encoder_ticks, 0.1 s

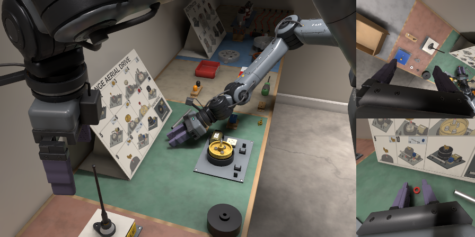R joints 67 52 -113 97 11 -19 -100, 592 -187 24, 73 43 -53, 50 -86 0, 34. L joints 144 -9 128 85 71 49 43, 525 392 436, 11 -5 -99, 33 -94 8, 94. Torso joints 537. Base. Camera 259 680 750, 28 -78 -57, -95 -33 -1
2814,2639,766,3153,2174,1834,906,34,3692,1947,3502,3014,2858,2603,2537,94,537,0,0,2048

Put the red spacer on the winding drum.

2818,2631,748,3144,2187,1834,911,34,3692,1948,3502,3014,2858,2603,2537,94,537,0,0,2048
